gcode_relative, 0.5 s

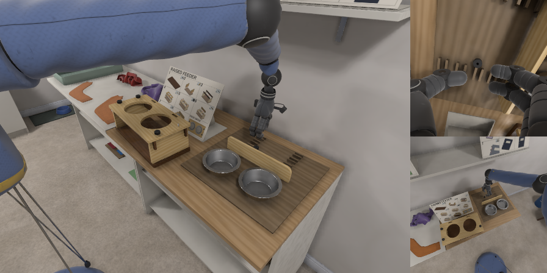R 928 -487 106, 0 3 -100, -100 -3 0, 35, tips 0 -30 158, 15 28 160, -15 28 160. Base. Camera 55 -794 685, 68 48 -56, 58 -82 0

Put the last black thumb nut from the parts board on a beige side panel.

G91 G1 X1.9 Y0.5 Z-32.6 A-1.2 B0.3 C0.3 S36.2
